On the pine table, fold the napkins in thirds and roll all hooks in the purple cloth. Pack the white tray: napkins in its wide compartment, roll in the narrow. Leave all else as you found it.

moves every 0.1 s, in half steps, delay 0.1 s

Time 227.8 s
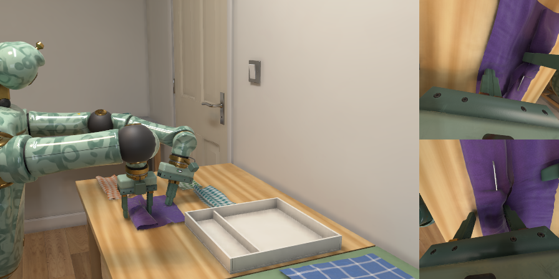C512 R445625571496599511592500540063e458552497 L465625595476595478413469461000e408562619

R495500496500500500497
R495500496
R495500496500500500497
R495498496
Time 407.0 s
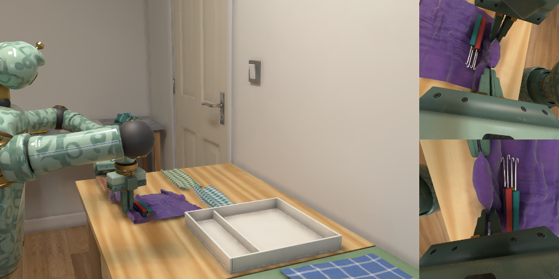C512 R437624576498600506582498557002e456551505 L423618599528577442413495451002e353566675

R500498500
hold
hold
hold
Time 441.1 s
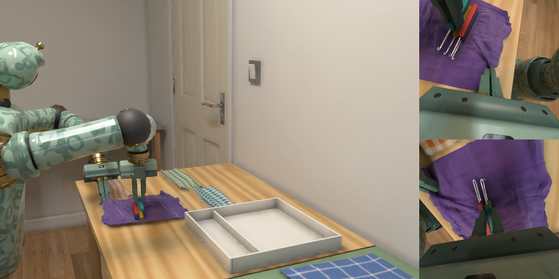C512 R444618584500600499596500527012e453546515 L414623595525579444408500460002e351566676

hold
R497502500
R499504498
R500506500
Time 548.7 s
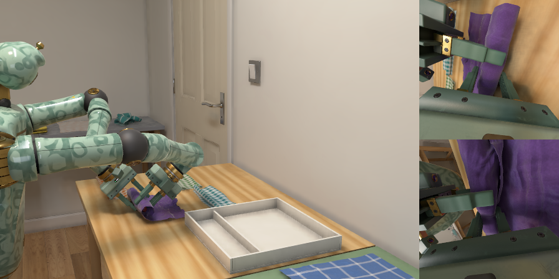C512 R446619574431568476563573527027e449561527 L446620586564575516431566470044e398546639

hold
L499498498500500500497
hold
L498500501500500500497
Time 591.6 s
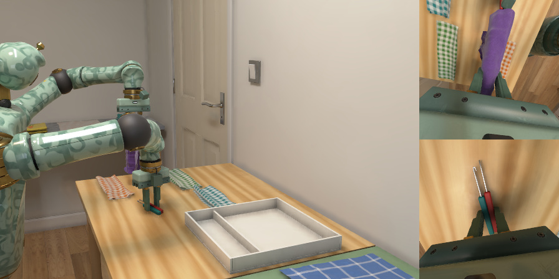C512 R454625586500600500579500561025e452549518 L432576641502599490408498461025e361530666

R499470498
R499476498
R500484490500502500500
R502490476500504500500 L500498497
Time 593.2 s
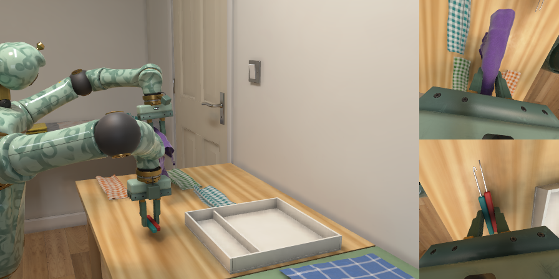C512 R459619536500600501591499542025e453542467 L459578613511599494408507461025e388530646

R503506468498504501500 L545502450502500493500
R502510476 L537502456502500493500
R498516481 L531504461501500494500
R498518484 L526506465501500494500
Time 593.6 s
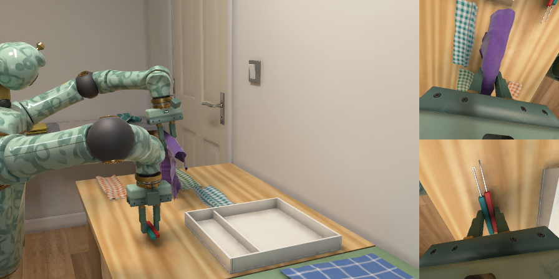C512 R460621530500600500592500540025e452543462 L468579603515599495409512461025e395532637

R500516490500502500500 L521504468
R499514493 L518502474502500496500
R498512497 L512502480
R497510500 L507502487
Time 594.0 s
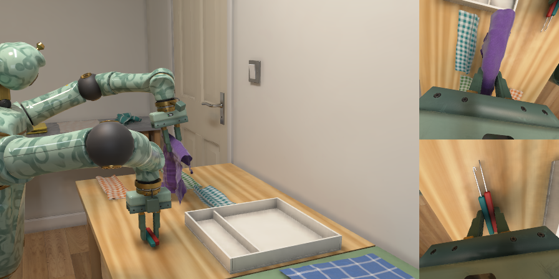C512 R460625528500600500592500539025e452545461 L472580598517598496409514461025e398533631

hold
hold
hold
hold
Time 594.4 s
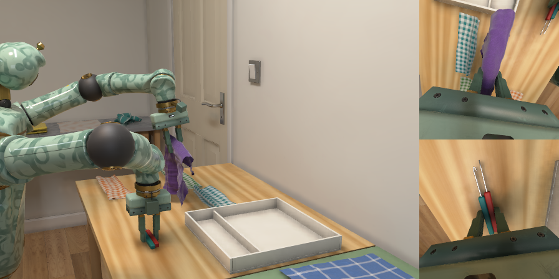C512 R460626528500600500592500539025e452545462 L472580597517598496409514461025e398533631

hold
hold
hold
hold
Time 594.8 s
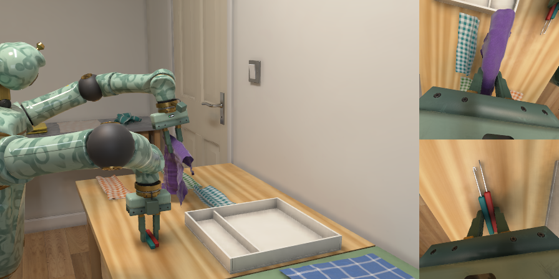C512 R460626528500600500592500539025e452545462 L472580597517598496409514461025e398533631

hold
hold
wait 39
R500500500500500500509
hold
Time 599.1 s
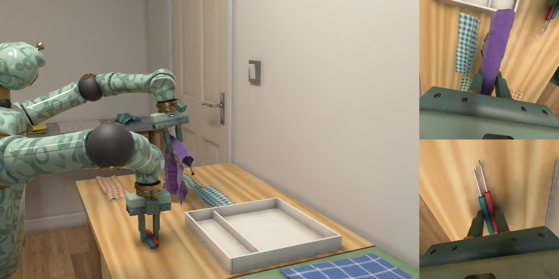C512 R460626528500600500592500539025e452546462 L472580597517598496409514461025e398533631

R499498498
hold
hold
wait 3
R498486501 L519500508500500497500
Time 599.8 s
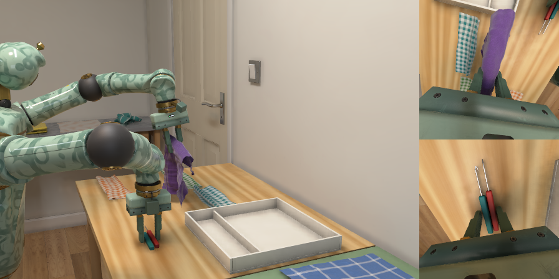C512 R460626528499600500592500539034e452545461 L472580597517598496409514461025e398533631

R500472500 L538502516502500496500
R500466500 L541506517502498496500
R499468498 L534508514502498496500
R497470500 L521512511
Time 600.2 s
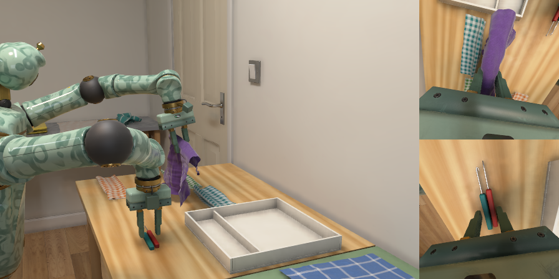C512 R460620528499600500592500539034e451543460 L479581600519598497410517461025e402536625

R498472501 L513514507
R498476501e496484501 L504516502
R500478503e497480502 L496520498
R498480504e498486504 L489524496
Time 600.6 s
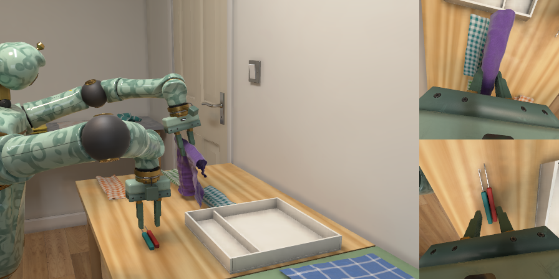C512 R460615529499600500592500539034e450539460 L482585601520598498410518461025e403538625

R495486506 L486528495
R499492508503500500500 L484526492500500497500
R502496509504500502500 L477526490
R506498511507500502500 L470524488502500496500
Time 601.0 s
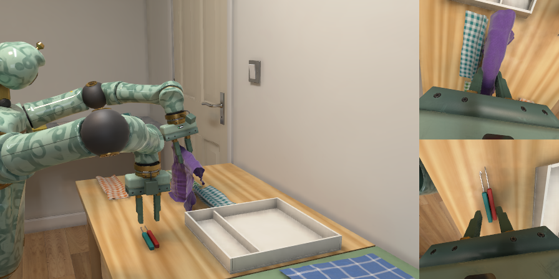C512 R459613530499600502592500539034e450539461 L479591600521598498410519461025e401540630

R510498513511500504500 L463524485502500496500
R511498511514500505500 L459524483502500493500
R510500510511500504500 L457526480
R507500509508500504500 L458526482502502496500
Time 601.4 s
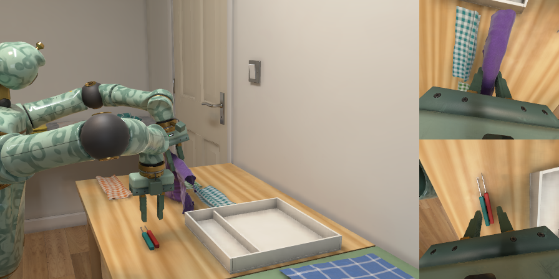C512 R462612532496600509592500539034e450541459 L472597597525597500411523461025e398540638

R506500508507500502500 L459526483
L459528483
L461528482
L461530485
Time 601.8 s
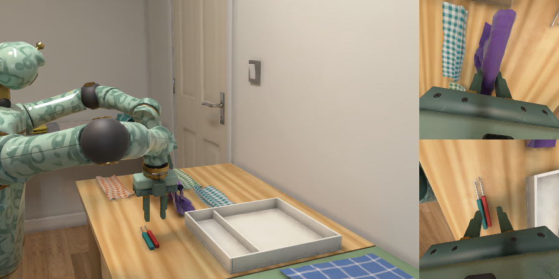C512 R463613534495599513592500539034e450542459 L463603593527596500411525462025e396542641

L461532485
L461532482498500504500
L462530484
L466528486498500504500
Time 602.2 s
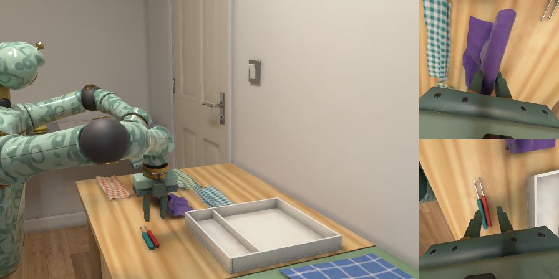C512 R463613534495599513592500539034e450542459 L455610589525597500411523462025e395544644

L467526487498500504500
L470526488498500507500
L473526488498500507500
L473526488496500508500
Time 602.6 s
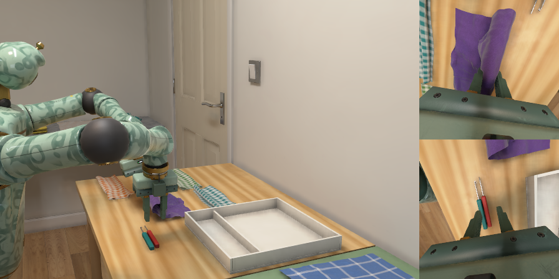C512 R463613534495599513592500539034e450542459 L449616587522598499410520461025e395547644

L473526488496500511500
L476522488494500512500
L480520490494500512500
L485514494496500508500
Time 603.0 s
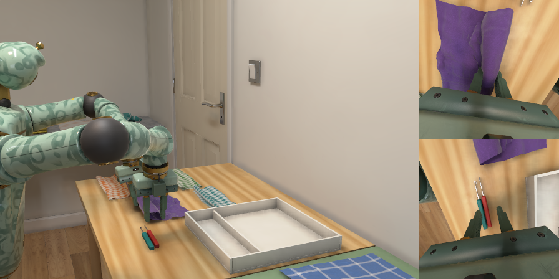C512 R463613534495599513592500539034e450542459 L444622585515599495409512461025e396551645

L489508496498500507500
L493504498
hold
hold
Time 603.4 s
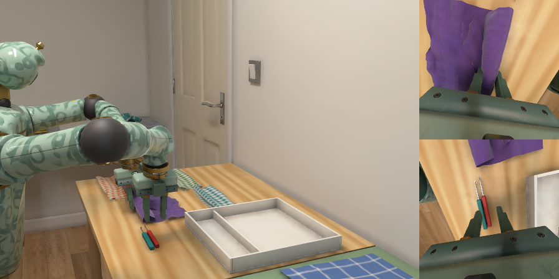C512 R463613534495599513592500539034e450542459 L442623584511599494408507461025e396552645

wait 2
L500502500498500501500
L499506498496500505500
L499508498496500508500
L499506498496500508503
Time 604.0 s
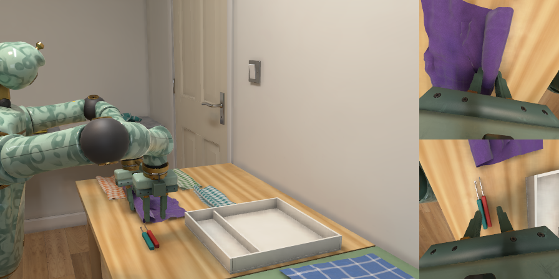C512 R463613534495599513592500539034e450542459 L442625584508599492408504460025e396554644

hold
L498500501500500503506
hold
L499500498500500500506
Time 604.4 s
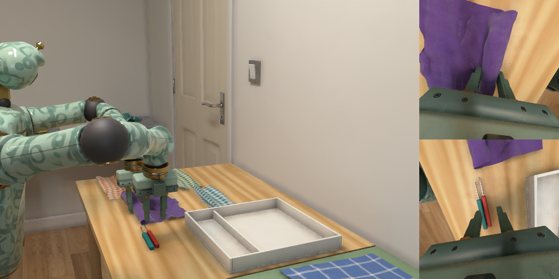C512 R463613534495599513592500539034e450542459 L442625584505599491408501460034e397554644

hold
hold
L498498501
hold
hold
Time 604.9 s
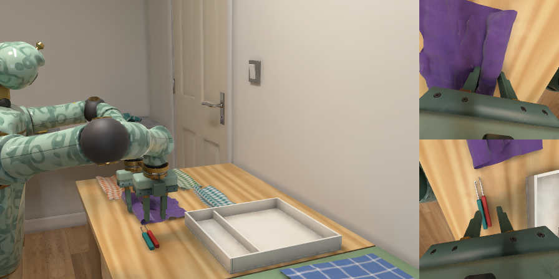C512 R463613534495599513592500539034e450542459 L442625584505599491408501460040e396554644

hold
hold
L500480500
L500464500
L499458498
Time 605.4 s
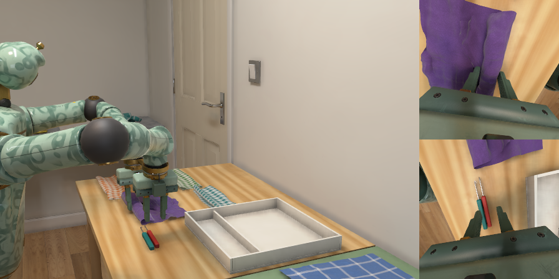C512 R463613534495599513592500539034e450542459 L442622584505599491408501460040e396552644

L497460500
L500464500
L500470503
L494474512497500500500
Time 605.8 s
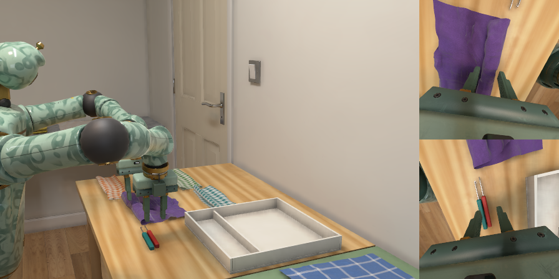C512 R463613534495599513592500539034e450542459 L442614584505599491408501460040e395548645

L491476527493500498500
L484478548488500494500
L479480562484500492500
L477484566482500493500
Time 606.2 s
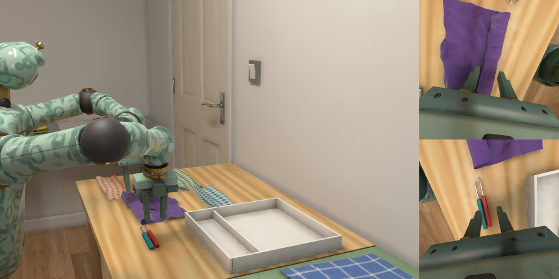C512 R463613534495599513592500539034e450542459 L439610593509598483408501460040e386548655

L478490563482500493500
L477494556482500493500
L478498550485498494500
L481500540486498495500
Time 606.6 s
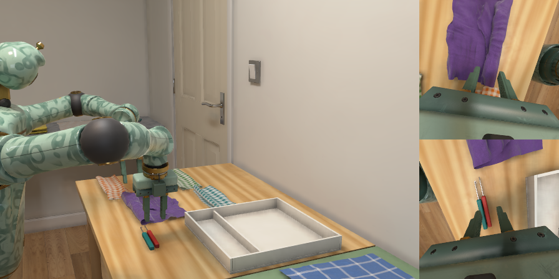C512 R463613534495599513592500539034e450542459 L435608605514595471408501460040e372552667

L486500528489500496500
L492500516
hold
hold
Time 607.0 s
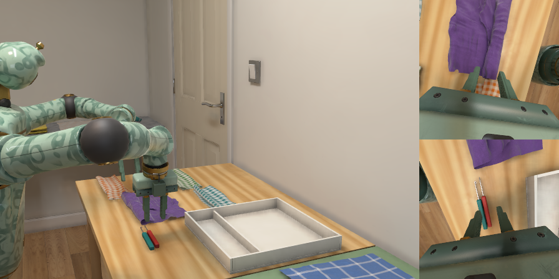C512 R463613534495599513592500539034e450542459 L433608609516593466408501460040e366554670

hold
hold
R499500541 L514502499500500500497
R498500580 L530508500497500500500
R499504594 L536512500497500500496
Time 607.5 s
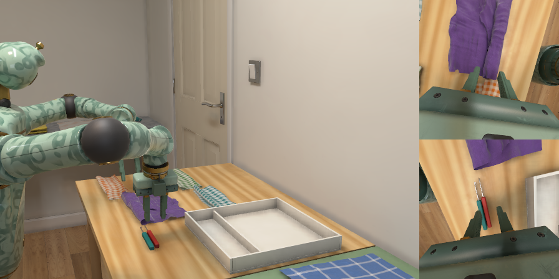C512 R463612539495599513592500539034e453542466 L435609609516593466408501460037e368555669

R500504588497500500503 L534512499499500498500
R500504578 L530508497499500498500
R498506570499500498500 L529510498499500498497
R500508558 L524512499499500498500
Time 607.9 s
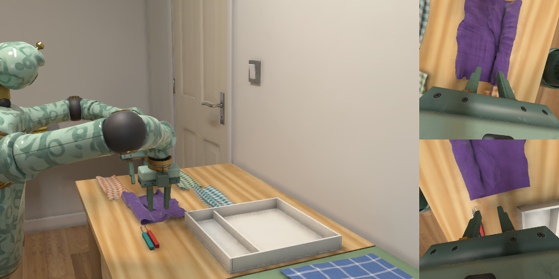C512 R463614557495599511592501539037e456542484 L442611609516592464408500460031e373557667

R501508550499500498500 L522512498499500498500
R499512541498500497500 L517510499
R497516535 L514510499499500498500
R498520530499500498500 L510512500
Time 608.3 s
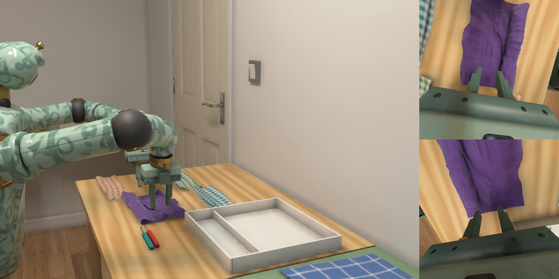C512 R463616567496600509592500539037e456544495 L447614609516592464408500460032e376558665

R498522524497500500500 L504514499
R499522518496500498500 L502514499
R499518511 L500516500
R499514506 L498516501
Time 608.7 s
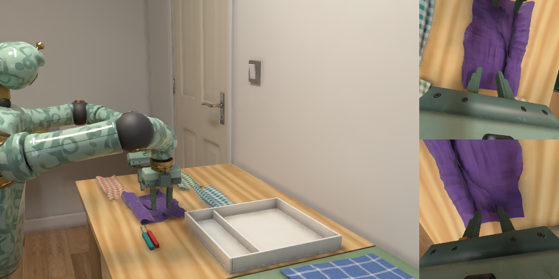C512 R463621572497600506592501539037e456547501 L448617609516592463408501460032e377560665

R498512501 L497518500
R500508500 L499514498
R499506498 L499510498
hold
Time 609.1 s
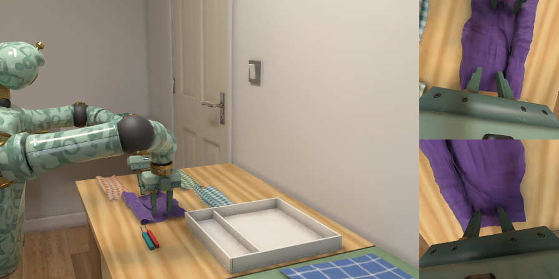C512 R463623573497600506592500539037e457548501 L448621609516592463408501460032e377562664

hold
hold
R498500501
R498504501
R499508498
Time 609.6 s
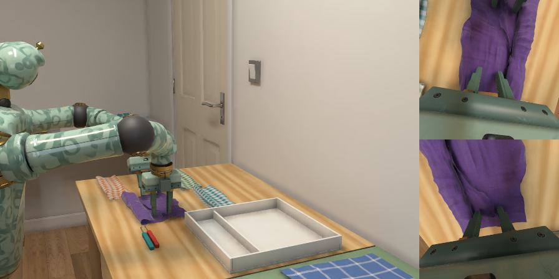C512 R463624573497600507592500539037e457548501 L448621609517592463408501460032e377562665

R499508498
R499506498
R500502500500500500497
R500500500500500500496
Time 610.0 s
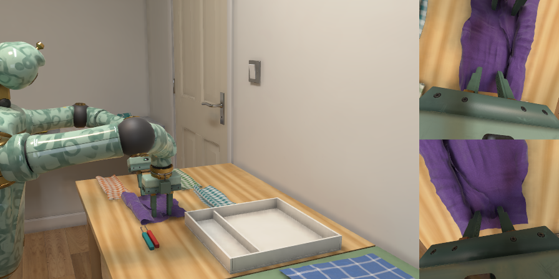C512 R463626573497600507592500539037e457549501 L448621609517592463408501460032e377562665

hold
R499498498500500500503
hold
hold
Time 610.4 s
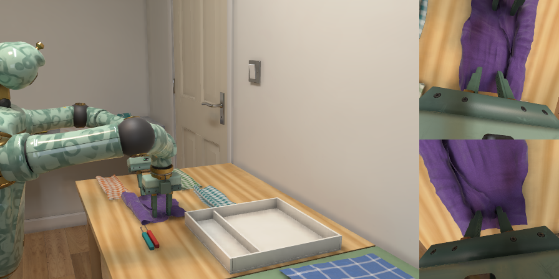C512 R463626573497600506592500539036e457549501 L448621609517592463408501460032e377562665

hold
R497500500500500500497
hold
R497498500502500499497
hold
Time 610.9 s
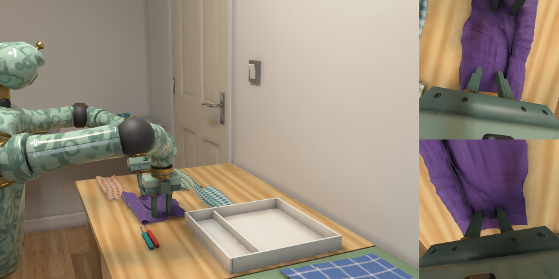C512 R463626573497600506592500539030e457549501 L448621609517592463408501460032e377562665

R500500500500500500497
R500500500
hold
hold
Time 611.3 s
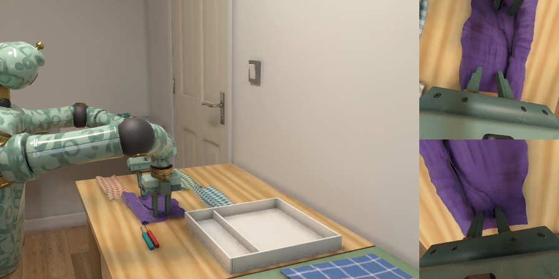C512 R463626573497600507592500539027e457549501 L448621609517592463408501460032e377562665

R499498498500500500497
hold
R499500498500500500497
hold
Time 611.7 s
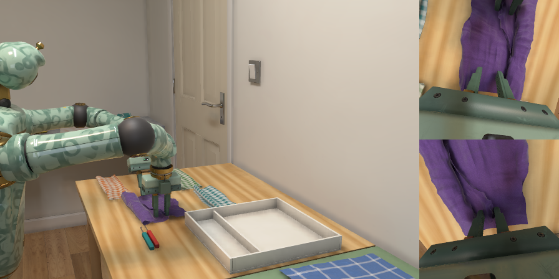C512 R463626572497600507592500539021e457549501 L448621609517592463408501460032e377562665

hold
hold
R498498501500500500497
hold
R497500500500500500497
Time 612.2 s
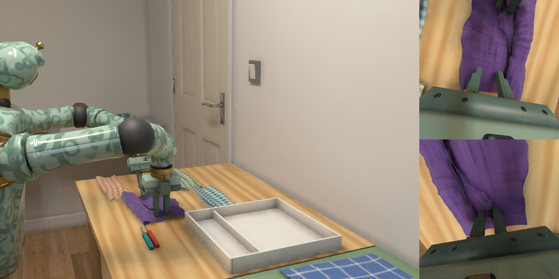C512 R463626573497600506592500539018e457549501 L448621609517592463408501460032e377562665

R499500498
R499498498500500500497
hold
hold
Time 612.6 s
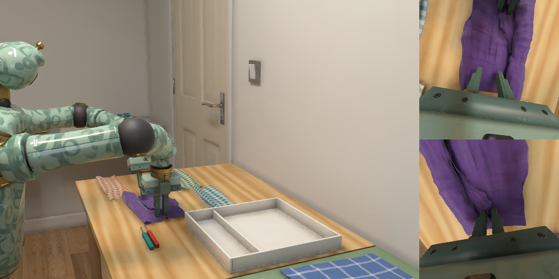C512 R463626572497600506592501539012e457549501 L448621609517592463408501460032e377562665

hold
R500500500502500499497
R499500498
R499500498500500500497
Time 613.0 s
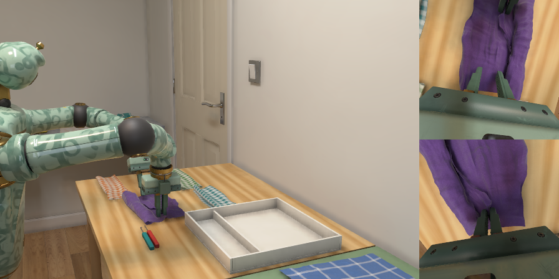C512 R463626572497600507592500539007e457549501 L448621609517592463408501460032e377562665

hold
R498500501500500500506
hold
R499498498500500500497
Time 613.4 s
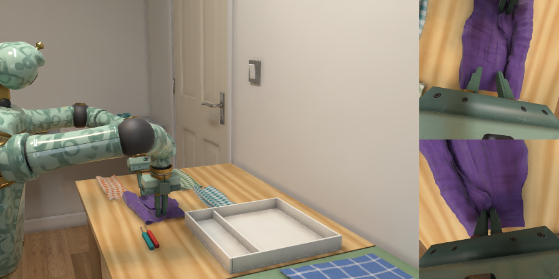C512 R463626573497600507592500539007e457549501 L448621609517592463408501460032e377562665

R499498498
hold
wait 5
R496488498
R492478496
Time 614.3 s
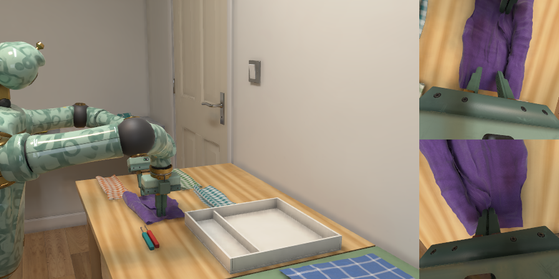C512 R463625572497600507592500539003e457549501 L448621609517592463408501460032e377562665

R492474496
R493478498
R496484498
R496490498
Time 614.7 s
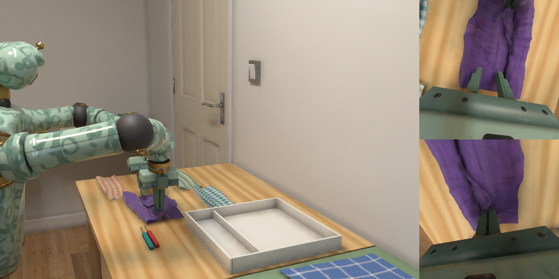C512 R461620572497600507592500539003e456546499 L448621609517592463408501460032e377562665

hold
hold
hold
R503506500
R506510501500500500524
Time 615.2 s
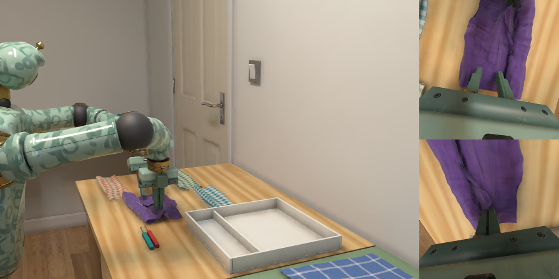C512 R461620572497600507592500539003e456546499 L448621609517592463408501460032e377562665

R504508502
hold
hold
hold
hold
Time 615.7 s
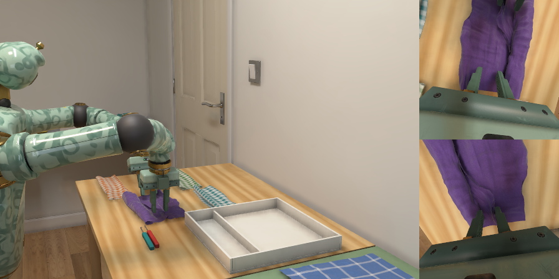C512 R462622572497600507592500539027e456547500 L448621609517592463408501460032e377562665

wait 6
R500488500 L498498507493500498500
R498478501 L498498514489498496500
R496476505 L498500517488498494500
R496480505 L498500514488500494500
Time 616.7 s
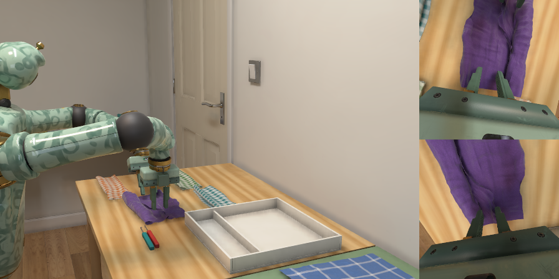C512 R462618573497600507592500539027e456545500 L448621611519589458409501460032e373564667

R496484505 L496500511489500496500
R495488509 L497498510492500496500
R491494512500494500500
R488498517502488499500e497496515 L498500504496500498500
